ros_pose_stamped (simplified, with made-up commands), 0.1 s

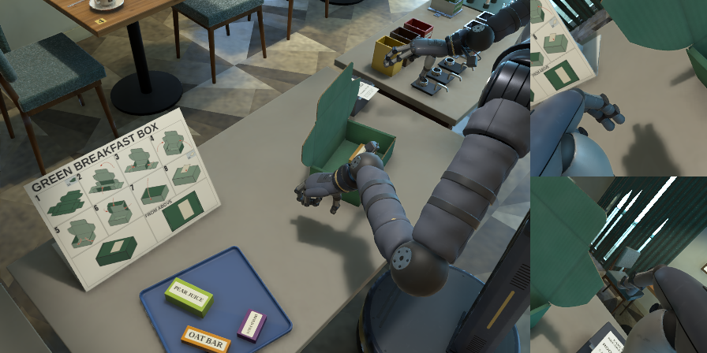R 405 -232 229, 43 20 -88, 79 38 48, 96, tips 16 -12 123, 24 105 124, 7 106 125, -10 40 66, -21 39 60. L 395 258 102, 0 -1 -100, -99 -12 0, 63, tips 15 -8 124, 24 -86 125, 6 -86 125, -10 -40 66, -22 -40 60. Base. Camera 37 1020 1071, 39 -57 -72, -82 -57 0
right_pose: {position: {x: 0.4047, y: -0.2323, z: 0.2291}, orientation: {x: 0.516, y: 0.820, z: 0.206, w: 0.135}}
right_gripper: {position: 0.0960}
right_thumb: {thumb_x: 0.0155, thumb_y: -0.0118, thumb_z: 0.1228}
right_index: {index_x: 0.0238, index_y: 0.1055, index_z: 0.1244}
right_middle: {middle_x: 0.0066, middle_y: 0.1061, middle_z: 0.1253}
right_ring: {ring_x: -0.0097, ring_y: 0.0403, ring_z: 0.0661}
right_little: {little_x: -0.0215, little_y: 0.0388, little_z: 0.0597}
left_pose: {position: {x: 0.3948, y: 0.2581, z: 0.1025}, orientation: {x: 0.748, y: -0.664, z: 0.003, w: 0.001}}
left_gripper: {position: 0.0628}
left_thumb: {thumb_x: 0.0147, thumb_y: -0.0079, thumb_z: 0.1242}
left_index: {index_x: 0.0238, index_y: -0.0856, index_z: 0.1253}
left_middle: {middle_x: 0.0062, middle_y: -0.0859, middle_z: 0.1254}
left_ring: {ring_x: -0.0096, ring_y: -0.0399, ring_z: 0.0659}
left_little: {little_x: -0.0217, little_y: -0.0395, little_z: 0.0596}
base: {forward: 0.0000, left: 0.0000, turn_left: 0.000}

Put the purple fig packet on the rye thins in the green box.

right_pose: {position: {x: 0.4047, y: -0.2323, z: 0.2291}, orientation: {x: 0.515, y: 0.821, z: 0.205, w: 0.134}}
right_thumb: {thumb_x: 0.0156, thumb_y: -0.0119, thumb_z: 0.1227}
right_index: {index_x: 0.0237, index_y: 0.1057, index_z: 0.1244}
right_middle: {middle_x: 0.0065, middle_y: 0.1061, middle_z: 0.1252}
right_ring: {ring_x: -0.0098, ring_y: 0.0397, ring_z: 0.0659}
right_little: {little_x: -0.0213, little_y: 0.0388, little_z: 0.0598}
left_pose: {position: {x: 0.3901, y: 0.3107, z: 0.0984}, orientation: {x: 0.754, y: -0.657, z: 0.003, w: 0.001}}
left_gripper: {position: 0.0632}
left_thumb: {thumb_x: 0.0146, thumb_y: -0.0077, thumb_z: 0.1242}
left_index: {index_x: 0.0238, index_y: -0.0863, index_z: 0.1253}
left_middle: {middle_x: 0.0063, middle_y: -0.0855, middle_z: 0.1254}
left_ring: {ring_x: -0.0096, ring_y: -0.0398, ring_z: 0.0659}
left_little: {little_x: -0.0213, little_y: -0.0396, little_z: 0.0589}
base: {forward: 0.0002, left: 0.0000, turn_left: 0.000}
